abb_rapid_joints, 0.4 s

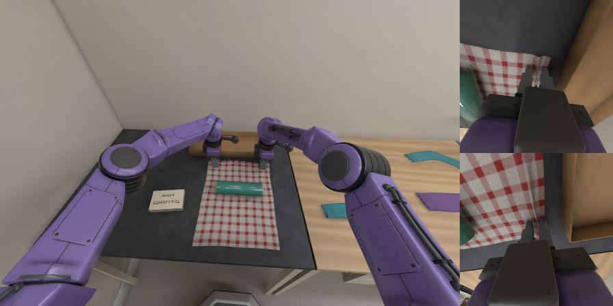R joints 103 -4 24 45 -5 -72 -47, 647 -106 13, 1 0 -100, 100 -1 1, 14. L joints 92 7 63 44 86 86 -82, 647 106 13, 1 0 -100, 100 0 1, 20. Torso joints 699. Base. Head 4 46. Camera 129 5 617, 69 5 -72, 7 -100 0
T_ROB_R: MoveAbsJ [103.2,-4.4,23.7,44.6,-5.0,-72.5,-46.9], vmax, fine, tool0;
T_ROB_R: g_MoveTo 14.3;
T_ROB_L: MoveAbsJ [91.7,7.4,62.6,43.8,86.4,86.2,-82.5], vmax, fine, tool0;
T_ROB_L: g_MoveTo 19.9;
Set_torso [699.1];
Set_base [0.0,0.0,0.0];
Set_head [3.9,45.9];

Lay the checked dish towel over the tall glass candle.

T_ROB_R: MoveAbsJ [104.9,-3.9,23.4,48.8,-5.7,-70.2,-46.8], vmax, fine, tool0;
T_ROB_R: g_MoveTo 0.2;
T_ROB_L: MoveAbsJ [92.3,9.7,62.5,48.8,85.9,84.8,-79.5], vmax, fine, tool0;
T_ROB_L: g_MoveTo 5.1;
